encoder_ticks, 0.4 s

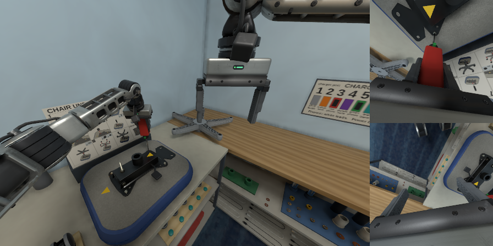R joints 134 25 -103 90 -50 97 -117, 394 -84 432, 0 0 -100, 0 100 0, 110. L joints 84 23 -62 52 -120 87 -154, 664 224 257, 35 1 -94, -4 100 0, 42. Torso joints 387. Base. Head 2 27. Camera 130 2 550, 89 3 -45, 3 -100 0
3575,2332,878,3073,1475,3154,718,110,3003,2308,1337,2638,688,3040,295,42,387,0,0,2048,2068,2357

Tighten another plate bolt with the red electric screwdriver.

3574,2330,877,3069,1474,3156,716,110,2996,2307,1334,2636,686,3034,295,32,386,0,0,2048,2068,2357
